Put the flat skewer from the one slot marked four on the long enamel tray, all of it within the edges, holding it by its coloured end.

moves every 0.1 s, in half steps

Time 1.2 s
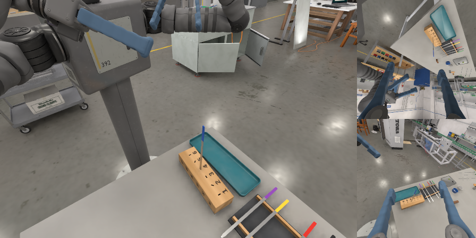C541 R485533343587550498519465408124e380546293 L498536391480573435596500470124e564548458

hold
L506504495
L515512486500502500500
L531526471499504501500
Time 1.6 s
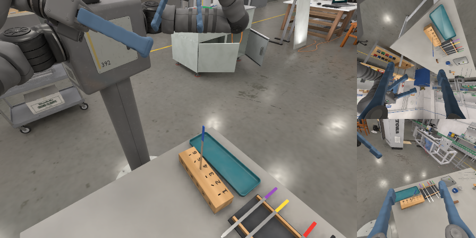C541 R485533343587550498519465408124e380546293 L500537389480573435595500470124e564549459

L550542454499506501493
L563556439497508503500
L569562430497512503491
L568566429494514503500e487574518
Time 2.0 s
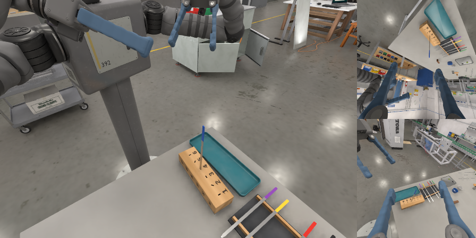C541 R485533343587550498519465408124e380546293 L511547378474572436593501463108e563560464

L566566427493516504487e484570509
L562568423493520504500e483566499
L561570422491522505483e483556491
L554572420491526505500e482552481
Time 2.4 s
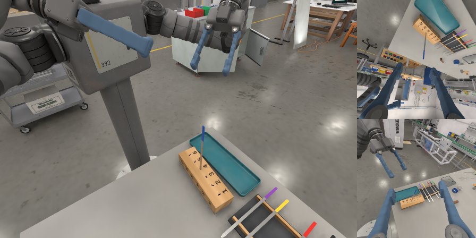C541 R485533343587550498518465408124e380546293 L522559365463568437587503451078e560572465

L548574423490530507481
L540572425487534507500
L529568432488536508486
L516564441487538509500
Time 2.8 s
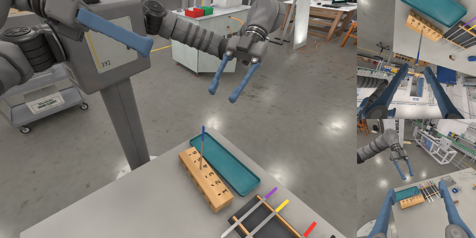C541 R485533343587550498518465408124e380546293 L529572351445562443574503432048e557579458

L508560449487538509500
L497554459488536508500
L488548467490532507500
L484540474491524505500
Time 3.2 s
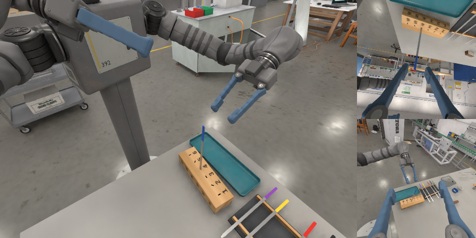C541 R485533343587550498518465408124e380546293 L528582344430554454556501417048e555580449

L482530481494516503497
L488516490496510501500
L493508495
L499502499
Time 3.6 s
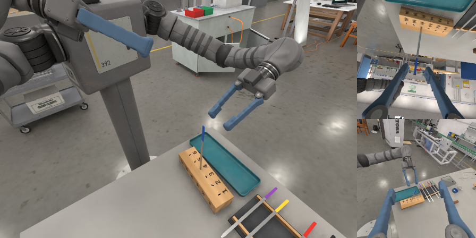C541 R485533343587550498519465408124e380546293 L526585342427553457551500414045e553581446

hold
hold
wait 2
L490506495
L481514488501500499495
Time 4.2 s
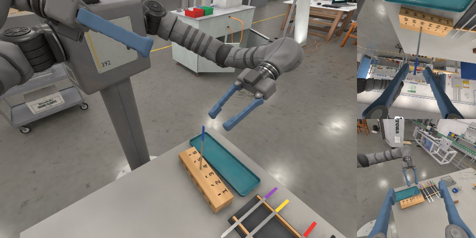C541 R485533343587550498519465408124e380546293 L526586342427553457551500414045e553581446

L465524480501502499500
L457530474500504500485e480524475
L454532474500504500500
L458528476500502500496
